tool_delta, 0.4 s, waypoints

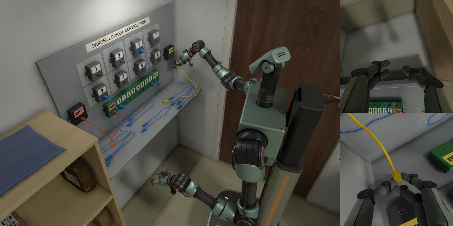R 11 821 1587, -62 73 30, -71 -36 -60, 0, tips 0 -7 143, 12 16 148, -12 -5 140. L -126 1091 803, -57 59 57, -77 -14 -63, 26, tips 0 22 145, 12 -22 147, -12 -21 146. Base. Camera 1849, -3 62 78, 100 5 0

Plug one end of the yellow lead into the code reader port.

R561505567479515475500t500510496i500476490m500503502 L500500500500500500500t500500500i500500500m500500500 B500500500
